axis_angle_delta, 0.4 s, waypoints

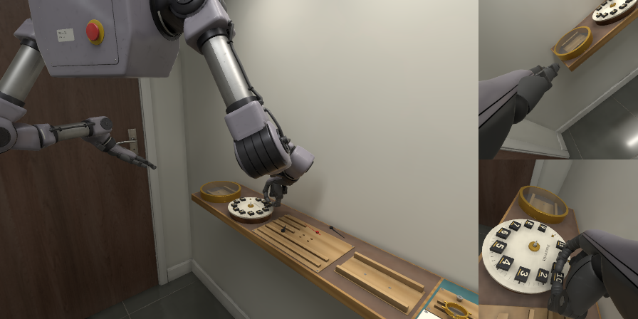R 328 -327 46, -9 11 -99, 77 64 0, 7, tips 15 30 108, 22 59 110, 5 45 62, -12 43 56, -28 40 51. L 241 239 108, 0 0 -100, -82 57 0, 29, tips 56 -104 75, 30 -143 96, 5 -153 102, -20 -145 97, -44 -123 85. Base. Camera -526 -542 466, 89 35 -28, 37 -93 0

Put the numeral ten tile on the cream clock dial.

right position: 5.1 8.4 -0.3; rotation: -0.80 -0.45 -0.40 0.2; gripper: 0.0; thumb: 0.1 0.7 -0.3; index: -0.1 -0.7 -0.4; middle: 0.0 -0.1 0.1; ring: 0.0 0.0 0.0; little: 0.0 0.0 0.0
left position: 0.1 0.1 0.0; rotation: -0.02 0.24 0.97 0.8; gripper: 2.9; thumb: 0.0 0.0 0.0; index: 0.0 0.0 0.0; middle: 0.0 0.0 0.0; ring: 0.0 0.0 0.0; little: 0.0 0.0 0.0
base: 0.0 0.0 0.0
